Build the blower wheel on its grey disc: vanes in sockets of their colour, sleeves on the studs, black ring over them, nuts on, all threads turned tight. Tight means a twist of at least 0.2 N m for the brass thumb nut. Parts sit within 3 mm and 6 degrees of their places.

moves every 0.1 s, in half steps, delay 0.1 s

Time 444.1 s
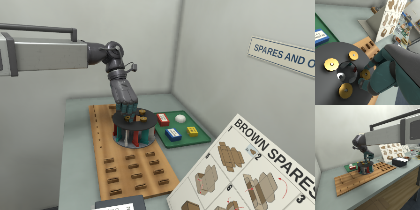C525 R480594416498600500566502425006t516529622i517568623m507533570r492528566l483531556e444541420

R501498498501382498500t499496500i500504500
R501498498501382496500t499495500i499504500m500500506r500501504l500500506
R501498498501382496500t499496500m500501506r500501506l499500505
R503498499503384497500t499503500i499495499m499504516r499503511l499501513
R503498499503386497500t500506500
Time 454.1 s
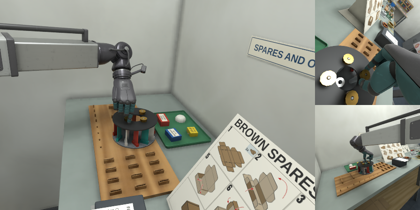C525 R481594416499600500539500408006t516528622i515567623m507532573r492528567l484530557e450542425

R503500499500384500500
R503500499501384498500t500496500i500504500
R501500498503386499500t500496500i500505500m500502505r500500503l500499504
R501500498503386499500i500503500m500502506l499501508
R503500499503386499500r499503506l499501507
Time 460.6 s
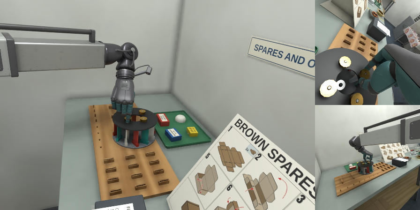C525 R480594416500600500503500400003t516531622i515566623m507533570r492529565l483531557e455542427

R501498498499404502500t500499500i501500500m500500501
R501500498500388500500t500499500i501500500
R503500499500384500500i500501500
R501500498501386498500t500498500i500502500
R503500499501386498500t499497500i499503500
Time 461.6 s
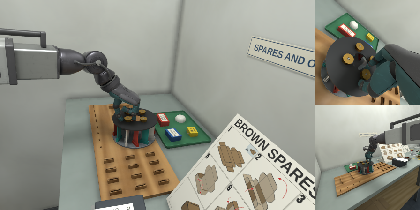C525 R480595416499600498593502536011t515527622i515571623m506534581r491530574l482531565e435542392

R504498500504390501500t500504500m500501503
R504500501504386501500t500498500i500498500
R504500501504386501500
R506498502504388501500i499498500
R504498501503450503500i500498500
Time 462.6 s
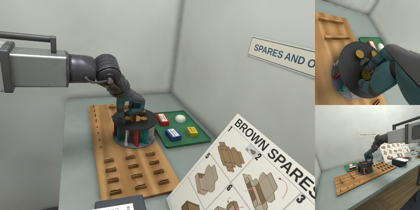C525 R480595416499600500564501577009t515527622i516566623m506536587r491532579l482533570e446542380

R503500499500612500500t501512497i501488498m500498496r501499496l501499496
R502498501498614499500t501513496i502485497l502499496
R502498501498616499500m500498496r500499496l502499496
R503500499498618499500m500498496r500499496l501499496
R503498499498618499500m500498496r500499496l501499496
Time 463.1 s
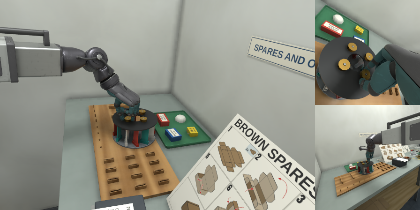C525 R481595416498600500599502487005t515530621i516565623m506534582r492531575l483531565e434541398

R503498499498616499500t502512496m500499496r500499496l501499496
R500498500498616499500m501499496r500499496l501500496
R500498500497616501500i501488497m501499496r500499496
R502500501497618503500m500499496r500499496l500500498
R501500503499616504500m500499496r500499496l500500498
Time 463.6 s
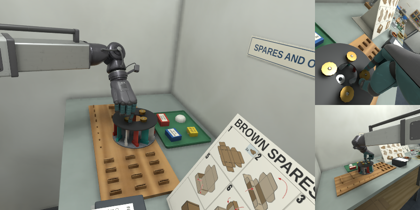C525 R481595416500600501550501413004t515529622i516564622m507532577r492529569l484531559e445542421

R499498502499588502500
R501498503499544502500m500500497r500500496
hold
hold
R500500500500500500500i502487497m500501498
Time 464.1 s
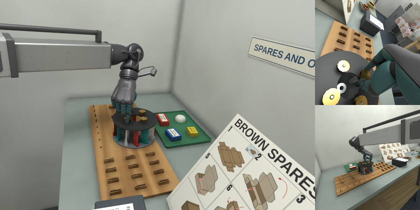C525 R480595416500600500492500400003t515529621i515564623m507531572r492528565l484531557e460542428

hold
hold
hold
hold
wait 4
R502498501499456502500t501508498i501491498
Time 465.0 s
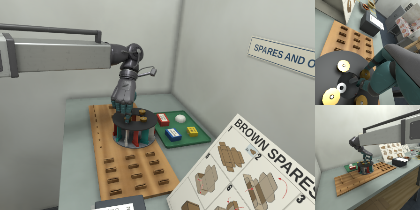C525 R480595416500600500492500400004t515529621i516565623m507532570r492528565l484531557e460542428

R502498501499412502500t500502500i500498500r500500499
R500498500500392500500t500499500i501500500r500500501l500500501
R500498500501390498500i501500500r499500500l499500500
R501500498501388498500t499499500i501500500r500500499l501500500
R501500498501388498500t500499500i500501500r500500499l501500500
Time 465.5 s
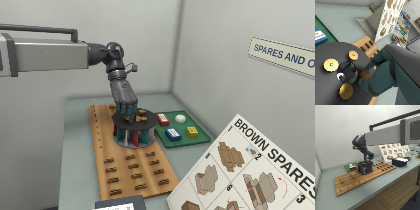C525 R480595416498600500564501424006t516528622i516567623m507532570r492528566l483531557e444542420

R503500499501388498500t500496500i500503500
R502498501503388499500t500501500i499498500m499504517r499503512l499502514
R501498498503388499500t500507499i500492499m499503516r499503511l499502513
R501498498503388499500t501513497i501486498m500502508r500501504l499501507
R503498499503388499500t500499500i500499500m500502504r500501503l499501505
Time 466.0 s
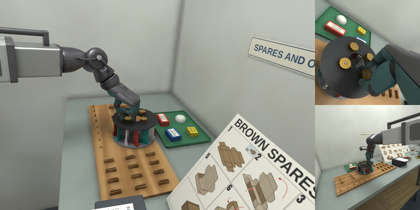C525 R480595416498600499600502503007t515528622i515567623m506535583r491530575l483531566e434541397

R503498499503390499500t499503499i501495499m500501502r500500501l500500503
R503498499503390499500t499509497i501490498m500499498r500500497l501500499
R503498499503402499500t500514496i502486497m500498496r500499496l502499496
R504498500504474500500t500512496m500498496r500499496
R503500499503556499500m500498496r500499496l501499496
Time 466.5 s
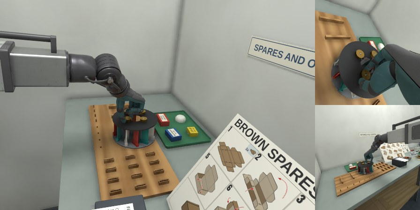C525 R480595416499600499555502584005t516529621i515565623m506535583r492531575l483531567e446542381

R501500498500602500500t499511497i501491498m500499496r500499496l501499496
R503498499500610500500t500509497i501492498m500499496r500499496l501500496
R503498499500610500500t501510498i501489498m500499496r500499496l501500497
R503498499499610497500t502511497i502487498m500499496r500499496l501500497
R503498499498612499500i502486497m500499496r500499496
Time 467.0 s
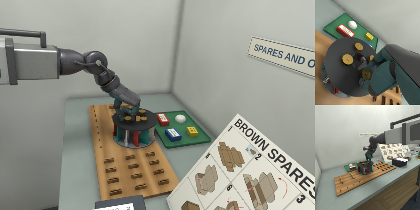C525 R480595416498600500599502514004t515530621i515566623m507532576r492529569l484530560e435542392

R503500499498612499500t501512496m500499496r500500496l500500498
R503500499498612499500r500500496l500501499
R503498499497610501500i501488497m500500497l500501499
R501498498499610502500
R500500500499612502500
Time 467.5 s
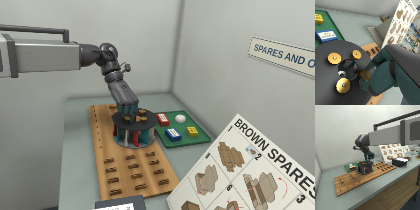C525 R481595416500600501565501424004t515529622i515564622m507532571r492528565l483531557e439542415

R500500500499612504500t502513496m500501499r500501498
R500498500499598504500t501510497i501491498
R500498500499522504500t500503499i500497499m500499500r500500499
R500500500499442504500t500499500i500499500m500499501r500499501
R501498498499400502500i500499500
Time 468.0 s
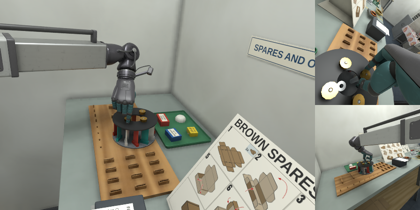C525 R481595416500600500513500401005t515529621i515566622m507532571r492529564l483531557e456542427

R501498498500390500500t499499500i501500500
R501500498500388500500t499499500i501500500
R501502498500388500500t500498500i500502500
R503500499502388501500i499502500
R502500501503386499500t500502500m499505516r499503512l499501514
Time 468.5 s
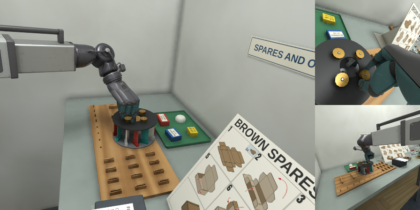C525 R481595416498600499589501454008t515526622i516568623m507532571r492528566l483531557e437542412

R502500501503388499500t500505500i500498500
R501500498503388499500l499502511
R503500499503388499500t500499500i500497500
R505498498503388499500t500501500i500499500
R504498500503388499500t500506498i501494499m500499498r500500498l501500499
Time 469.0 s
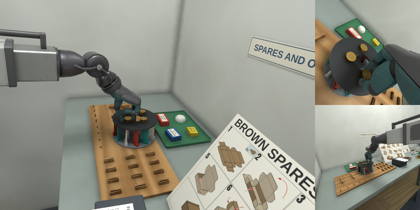C525 R480595416499600498586502551009t515528622i515567623m506536587r492531578l482532570e436542389

R504498500504404500500t501512496i502489498m501498496r500499496l501499496
R504498500504476500500t501514495i502487497m501498496l502499496
R503498499502556501500m501498496r500499496l502499496
R500498500502600501500m500498496r500499496l502500496
R502498501500610500500t501513496m500498496r500499496l501499496
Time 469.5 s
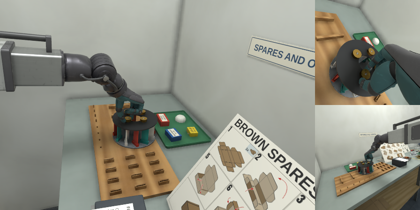C525 R480595416499600499574501567004t515530621i516566623m507534582r492530574l483531565e443542382

R504498501500610500500m500499496r500499496l501499496
R504498500500612500500t502512497m500499496r500499496l500499496
R503498499498612499500m500499496r500499496
R503498499498612499500t503513496m500499496r500499496l500500498
R503498499498612499500m500499496r500499496l501501498
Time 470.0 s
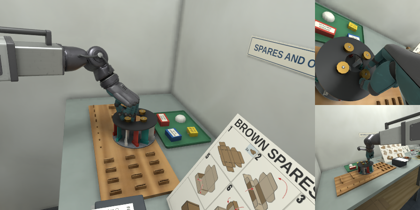C525 R480595416499600501597501474003t515530622i516565622m507532576r492528568l483530559e434542401

R503498499497612501500
R503498499497612501500m500500497r500500497l500501499
R502498501499612504500
R503498499499612504500
R503498499499604504500m500501498r500501498
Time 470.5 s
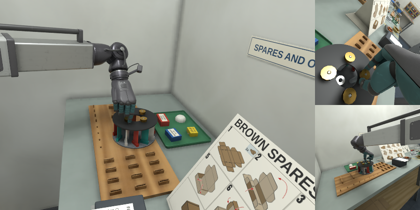C525 R480595416500600501531501405003t515530622i516565622m507532572r492528565l483531557e447542423

R502498501499566504500
R502498501499526504500
R501498498
hold
Rt506513496
